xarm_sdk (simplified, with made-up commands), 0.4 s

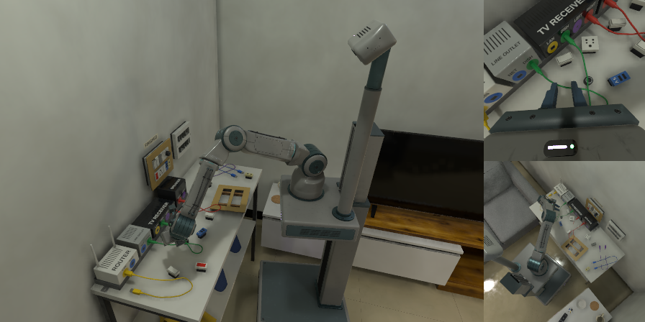R 609 271 81, 40 -47 -79, -77 -64 -1, 26. Camera 262 1116 961, 7 -86 -51, -100 -9 1
arm.set_servo_cartesian([608.8, 271.4, 81.4, -179.5, -37.9, -50.8])
arm.set_gripper_position(205)

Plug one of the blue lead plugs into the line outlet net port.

arm.set_servo_cartesian([588.4, 197.3, 80.4, -180.1, -36.3, -67.9])
arm.set_gripper_position(223)
